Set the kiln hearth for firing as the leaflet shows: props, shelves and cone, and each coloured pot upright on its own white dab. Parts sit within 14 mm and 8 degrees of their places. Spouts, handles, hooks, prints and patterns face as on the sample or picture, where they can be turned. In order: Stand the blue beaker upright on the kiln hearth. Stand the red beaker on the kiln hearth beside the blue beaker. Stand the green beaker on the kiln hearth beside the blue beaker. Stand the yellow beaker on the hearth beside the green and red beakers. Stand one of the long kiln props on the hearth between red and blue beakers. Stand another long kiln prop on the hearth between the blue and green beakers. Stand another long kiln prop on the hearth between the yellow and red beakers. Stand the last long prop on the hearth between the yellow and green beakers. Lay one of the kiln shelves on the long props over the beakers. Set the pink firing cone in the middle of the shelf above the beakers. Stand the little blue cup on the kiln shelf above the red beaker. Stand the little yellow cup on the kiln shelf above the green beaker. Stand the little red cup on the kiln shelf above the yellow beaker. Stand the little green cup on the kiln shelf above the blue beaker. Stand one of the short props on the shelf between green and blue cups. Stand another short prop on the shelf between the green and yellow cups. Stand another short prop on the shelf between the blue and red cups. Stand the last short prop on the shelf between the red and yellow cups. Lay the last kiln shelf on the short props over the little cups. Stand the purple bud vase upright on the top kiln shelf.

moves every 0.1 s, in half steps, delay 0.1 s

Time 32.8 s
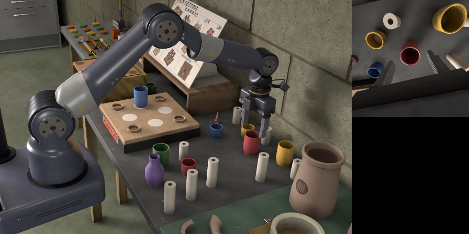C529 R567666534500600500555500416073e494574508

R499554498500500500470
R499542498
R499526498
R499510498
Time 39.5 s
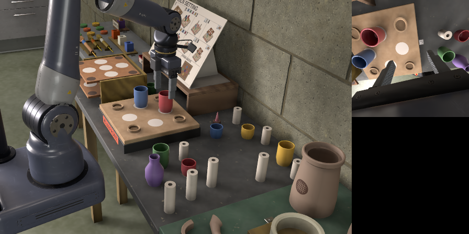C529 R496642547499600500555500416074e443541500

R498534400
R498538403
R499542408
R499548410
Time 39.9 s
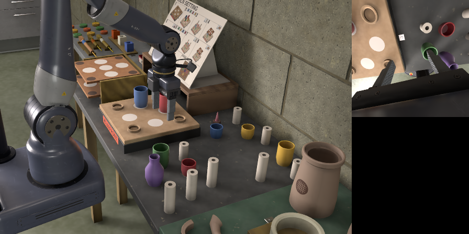C529 R495650526499600500555500416074e440539493

R500550428
R500550443
R500540469
R500528487
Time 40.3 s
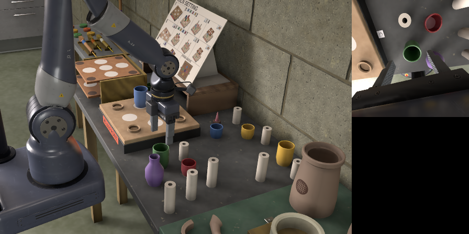C529 R495661512499600500555500416074e443539491

R500514497
hold
hold
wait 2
R500516500
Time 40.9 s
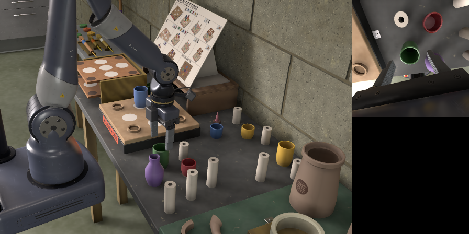C529 R495664511499600500555500416074e446540492

R500534500
R499550498
R499554498500500500469
R499544498
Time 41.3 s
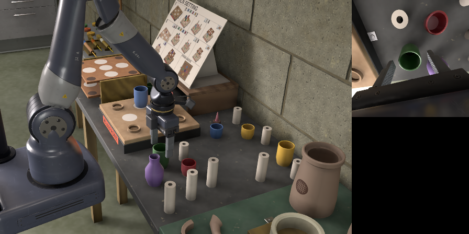C529 R495672511499600499555500416074e452542494

R500526500
R500512500
hold
hold
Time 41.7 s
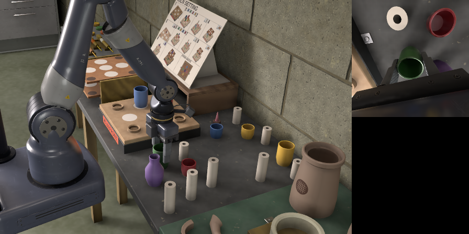C529 R495677511499600499555500416049e458544496

hold
R499500498502500499493
R499500498502500499504
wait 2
R500482500
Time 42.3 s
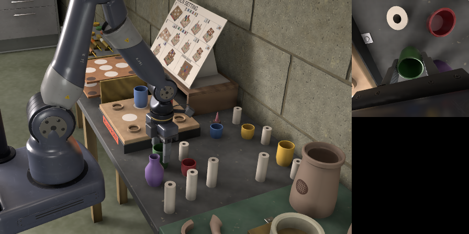C529 R495677511500600500555500416049e458544496

R500460500
R498436501
R495422507
R483426527
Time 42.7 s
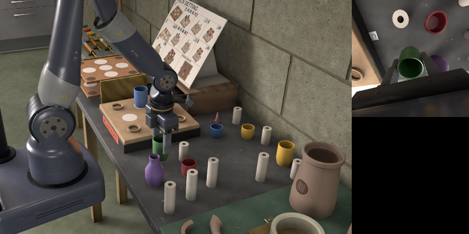C529 R494665512500600500555500416049e446540492

R471442550
R462458570
R455470584
R451480589
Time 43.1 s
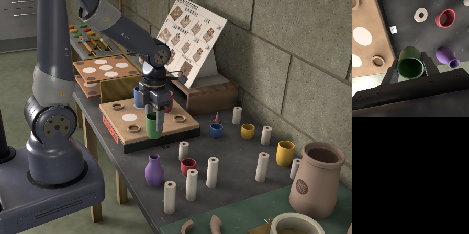C529 R488655524500600500555499416049e437538491

R450486590
R450492587
R450496587
R450502590
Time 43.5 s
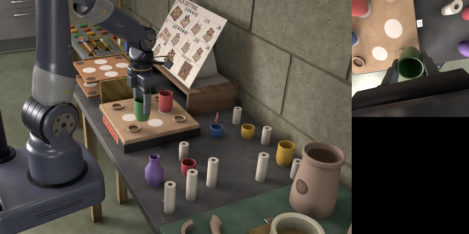C529 R477652543500600499555499416049e435539494

R450508587
R457518577
R469528559
R481530534
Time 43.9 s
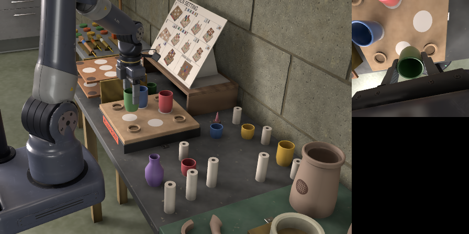C529 R467656562500600500555500417049e437541506

R493526514
R498514501500500500500
hold
hold
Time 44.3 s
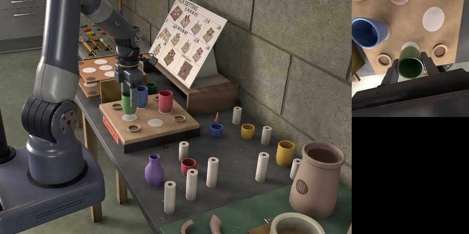C529 R466659564500600500555500416049e439542510

R500508497
R500518497
R500524497
R500522497
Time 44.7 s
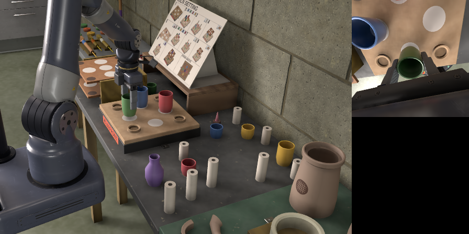C529 R466662564500600499555500416049e439543511

R502514499
R502508499500500500518
R499504498
R499502498
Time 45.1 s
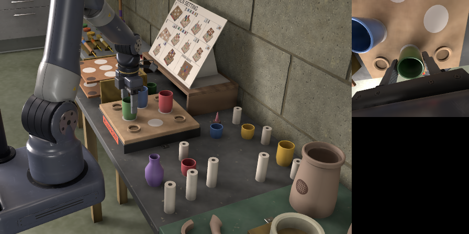C529 R466665564500600499555500416058e441544514

hold
hold
hold
R500478497
R500454497
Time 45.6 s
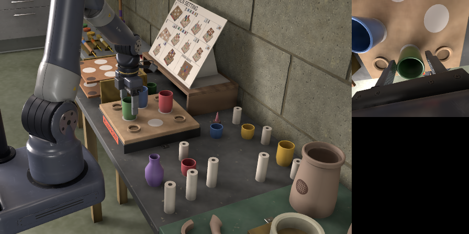C529 R466665564500600499555499416067e441544514

R500432497
R506420498
R530432489
R556454480500498500507
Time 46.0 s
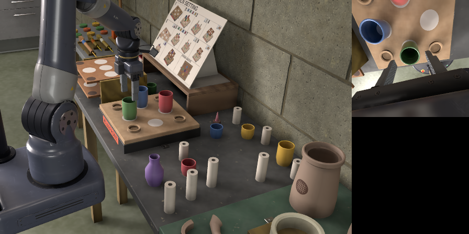C529 R467650563500600500555500416067e436541505

R582472471502496499500
R597482464503496497500
R602490463503494497500
R605496463503492495500
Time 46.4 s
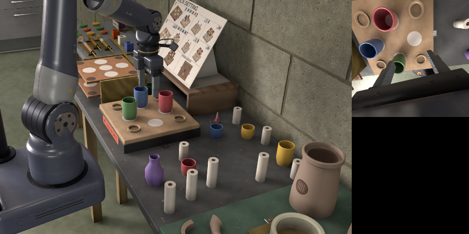C529 R485644557501600501557501418074e439540501

R606500465503492495500
R604500466503492495500
R606502465503492495500
R605504463503492495500
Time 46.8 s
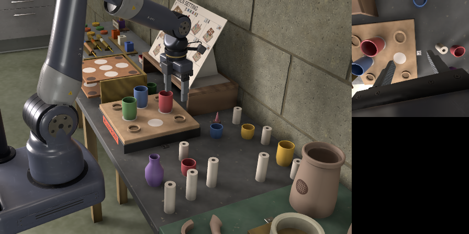C529 R508644550503600504562501422074e448542502

R605506463503492495500
R605506463503492495500
R601506466503492495500
R603508465503492495500
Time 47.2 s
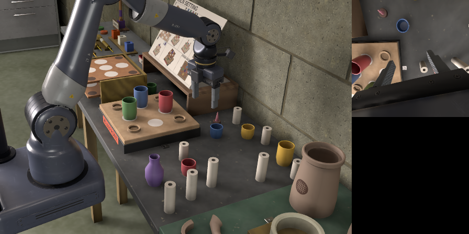C529 R531645542506600507567501426074e460546503

R601508466503492495500
R603510465503492495500
R603510465503494495500
R602512463503494495500
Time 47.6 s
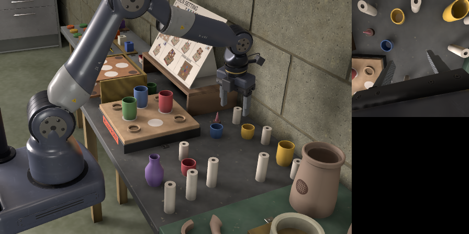C529 R553647534509599510571501430074e474554502

R600512464503492495500
R601514466503492495500
R601516466505494496500
R599518466505494496500
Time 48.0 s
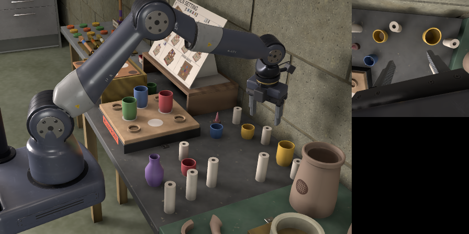C529 R576650527511599514575501434074e489566500

R586522469502496496500
R571526476500498497500
R544526484500498497500
R519522492
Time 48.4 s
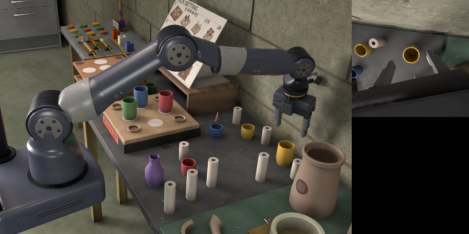C529 R594657521511598515577501437074e505587497

R504510499
R500504500
hold
hold
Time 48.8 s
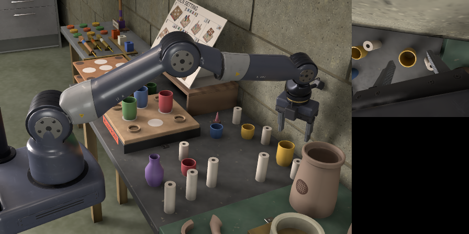C529 R595659520512598515577500437074e506588497

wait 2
R497498500
R496496501
hold
R498498501
hold
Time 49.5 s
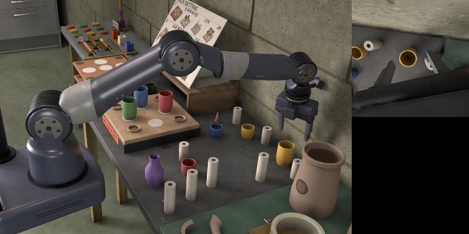C529 R595658521512598515577500437074e505587497

hold
R488508502
R480520504
R483538504
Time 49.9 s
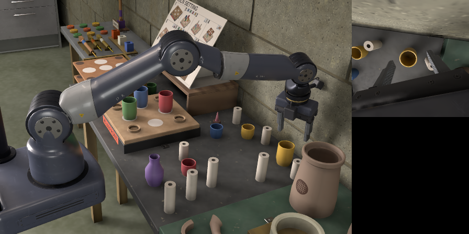C529 R594659521512598515577500437074e505587497

R493554501
R499562498
R499558498500500500469
R499544498
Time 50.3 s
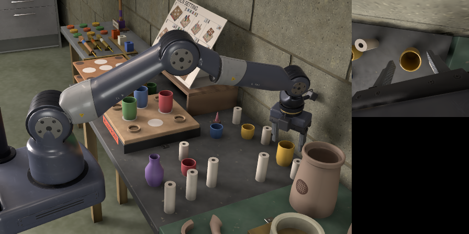C529 R592670521512598515577500437074e506588498

R499528498
R497512500
hold
hold
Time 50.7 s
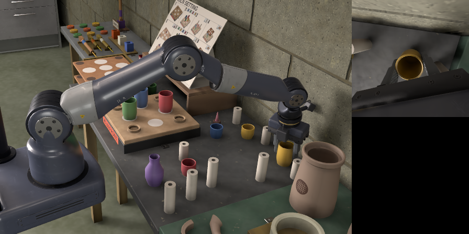C529 R592677521512598515577500437048e507591498

hold
R499498498500500500495
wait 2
R500480500
R500458500
R497434500
